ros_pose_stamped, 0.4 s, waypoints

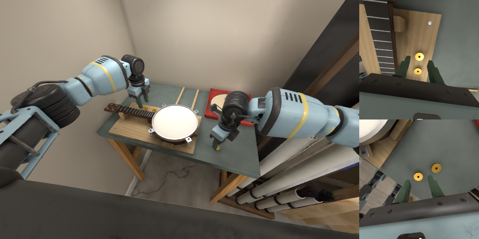R 460 -116 40, 0 0 -100, 76 -65 0, 45. L 643 273 54, -1 0 -100, 96 -27 -1, 45. Base. Camera 164 11 502, 65 9 -75, 14 -99 0
right_pose: {position: {x: 0.4599, y: -0.1158, z: 0.0403}, orientation: {x: 0.910, y: 0.416, z: 0.002, w: 0.001}}
right_gripper: {position: 0.0445}
left_pose: {position: {x: 0.6434, y: 0.2729, z: 0.0537}, orientation: {x: -0.796, y: -0.606, z: 0.002, w: 0.002}}
left_gripper: {position: 0.0445}
base: {forward: 0.0000, left: 0.0000, turn_left: 0.000}

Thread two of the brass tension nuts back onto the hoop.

right_pose: {position: {x: 0.4580, y: -0.1146, z: 0.0080}, orientation: {x: 0.909, y: 0.416, z: 0.001, w: 0.001}}
left_pose: {position: {x: 0.6436, y: 0.2720, z: 0.0196}, orientation: {x: -0.660, y: -0.751, z: 0.001, w: 0.005}}
base: {forward: -0.0004, left: 0.0000, turn_left: 0.000}
